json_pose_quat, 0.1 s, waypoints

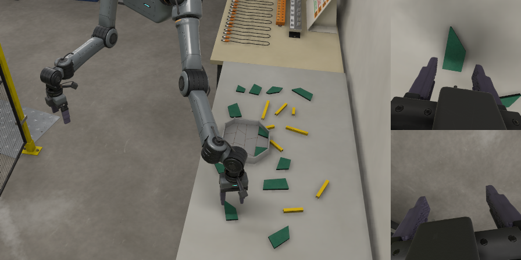R 491 -101 59, 0 0 -100, 0 -100 0, 94. L 278 762 71, -1 0 -100, -80 60 1, 58. Base. Camera 1068 1421 1301, -51 -55 -66, -74 67 1
{"right": {"position": [0.491, -0.101, 0.059], "rotation": [0.000, 1.000, 0.000, 0.000], "gripper": 0.094}, "left": {"position": [0.278, 0.762, 0.071], "rotation": [0.003, 0.447, -0.894, -0.002], "gripper": 0.058}, "base": [0.000, 0.000, 0.000]}

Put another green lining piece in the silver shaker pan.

{"left": {"rotation": [0.001, 0.445, -0.895, -0.002]}}
